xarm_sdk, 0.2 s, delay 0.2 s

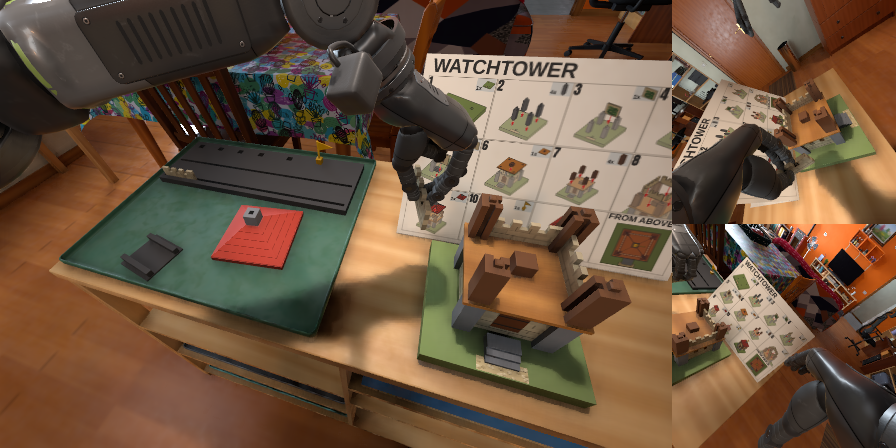R 428 -431 307, 0 0 -100, 98 22 0, 96, tips 15 -12 123, 21 106 124, 4 106 125, -13 107 122, -28 104 102. L 520 -32 187, 3 1 -100, -16 99 1, 1, tips 15 -38 124, 25 -53 125, 6 -54 124, -10 -43 56, -22 -41 51. Base. Camera 249 14 422, 65 16 -74, 17 -98 -6
right.set_servo_cartesian([428.3, -431.5, 306.9, -180.0, 0.0, 102.7])
right.set_gripper_position(850)
right.move_thumb(15.0, -12.1, 123.1)
right.move_index(21.1, 105.6, 124.2)
right.move_middle(4.0, 106.3, 125.3)
right.move_ring(-12.5, 106.7, 121.6)
right.move_little(-28.1, 104.4, 102.2)
left.set_servo_cartesian([520.1, -32.2, 187.2, 179.5, 1.9, -170.9])
left.set_gripper_position(8)
left.move_thumb(15.0, -37.9, 123.8)
left.move_index(24.5, -53.4, 125.2)
left.move_middle(6.1, -54.2, 124.5)
left.move_ring(-10.1, -43.3, 55.7)
left.move_little(-21.8, -41.4, 50.8)
base.move(0.0, 0.0, 0.0)

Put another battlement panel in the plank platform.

right.set_servo_cartesian([428.6, -431.7, 306.8, -180.0, 0.0, 102.7])
right.move_thumb(14.9, -12.0, 123.1)
left.set_servo_cartesian([487.2, -108.2, 203.5, 180.1, 1.8, -184.3])
left.set_gripper_position(0)
left.move_thumb(17.0, -55.1, 117.3)
left.move_index(22.0, -44.7, 121.8)
left.move_middle(5.6, -47.1, 120.7)
left.move_ring(-10.2, -43.5, 55.5)
left.move_little(-21.4, -41.4, 50.7)
base.move(0.1, 0.2, 0.0)
